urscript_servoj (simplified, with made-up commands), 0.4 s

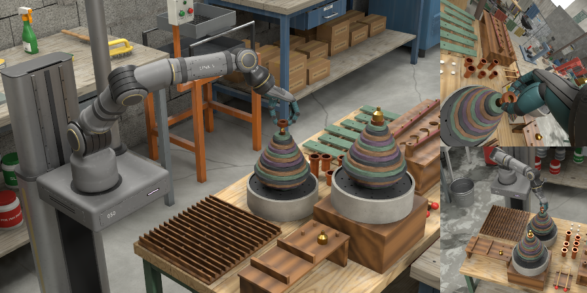R joints 6 41 75 79 -56 55 29, 454 376 270, 0 0 -100, 73 69 0, 23, tips 12 20 104, 18 55 105, 3 57 105. Torso joints 578. Base. Camera 1501 -949 1089, -62 63 -47, 73 68 -4
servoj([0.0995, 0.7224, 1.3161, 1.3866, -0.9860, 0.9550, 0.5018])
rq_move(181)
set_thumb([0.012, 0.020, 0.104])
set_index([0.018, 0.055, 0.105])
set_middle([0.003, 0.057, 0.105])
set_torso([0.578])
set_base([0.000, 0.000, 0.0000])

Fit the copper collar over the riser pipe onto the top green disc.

servoj([0.0835, 0.7248, 1.2960, 1.3956, -0.9990, 0.9499, 0.5130])
rq_move(230)
set_thumb([0.013, 0.032, 0.101])
set_index([0.017, 0.048, 0.103])
set_middle([0.004, 0.052, 0.103])
set_base([0.000, 0.000, 0.0001])
